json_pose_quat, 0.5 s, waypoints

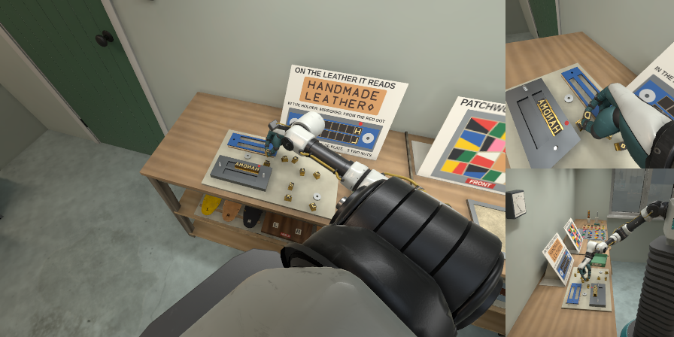R 432 -431 89, 7 38 -92, 91 -41 -10, 5, tips 15 32 124, 17 60 125, 7 45 62, -10 42 56, -22 42 51. Base. Head -38 55. Camera 47 -51 739, 45 -36 -82, -62 -78 0
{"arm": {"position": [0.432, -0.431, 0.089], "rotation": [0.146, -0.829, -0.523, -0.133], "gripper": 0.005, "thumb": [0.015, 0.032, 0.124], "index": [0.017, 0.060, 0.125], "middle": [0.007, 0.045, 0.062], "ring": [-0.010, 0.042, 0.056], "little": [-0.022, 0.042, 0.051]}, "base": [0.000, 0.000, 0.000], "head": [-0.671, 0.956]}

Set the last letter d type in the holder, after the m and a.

{"arm": {"position": [0.480, -0.349, 0.085], "rotation": [0.130, -0.914, -0.351, -0.154], "gripper": 0.000, "thumb": [0.017, 0.050, 0.118], "index": [0.019, 0.043, 0.119], "ring": [-0.010, 0.043, 0.056], "little": [-0.021, 0.041, 0.051]}}
